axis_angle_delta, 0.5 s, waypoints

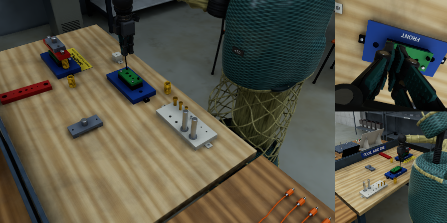R 544 -343 977, 1 0 -100, 10 100 0, 4. Base. Camera 1162 624 1632, -50 -56 -67, -75 66 1

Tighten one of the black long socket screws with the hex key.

position: 0.1 -0.4 -0.7; rotation: 0.00 0.01 1.00 23.5; gripper: 0.0
base: 0.0 0.0 0.0
